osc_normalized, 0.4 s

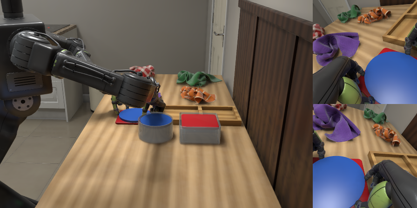R 495 -42 25, -15 26 -95, 86 50 1, 33, tips 13 14 124, 14 80 125, 6 43 75, -10 40 67, -21 39 60. L 423 78 25, 16 -25 -96, -86 -52 0, 33, tips 12 -14 125, 13 -81 125, 6 -44 74, -10 -40 66, -21 -39 60. Base. Camera -47 -1216 591, 41 83 -37, 90 -44 0

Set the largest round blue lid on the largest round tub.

[0.000, -0.006, 0.133, 0.278, 0.176, 0.012, 0.37, 0.007, 0.005, -0.002, 0.006, -0.005, -0.001, 0.000, 0.000, 0.000, 0.000, 0.000, 0.000, 0.000, 0.000, 0.000, -0.005, 0.010, 0.130, -0.284, -0.165, -0.005, 0.67, -0.007, -0.016, -0.002, -0.002, 0.025, -0.003, -0.005, 0.000, -0.031, 0.000, 0.000, -0.027, 0.006, -0.007, -0.021, 0.000, 0.000, 0.000]
